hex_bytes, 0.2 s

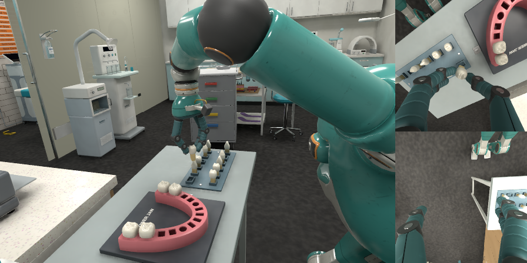R 210 139 1011, 0 100 0, -30 0 -95, 126, tips 0 -75 146, 12 74 147, -12 74 147. L -34 272 638, 0 100 0, -78 0 -62, 23, tips 0 16 146, 12 -16 147, -12 -31 147. Base. Camera 391, -2 34 94, 100 6 0

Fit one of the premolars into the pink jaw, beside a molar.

8008008008008008000008008008008008008008008008009159657F880B80D62BEF2800800800800800800800800800800800800
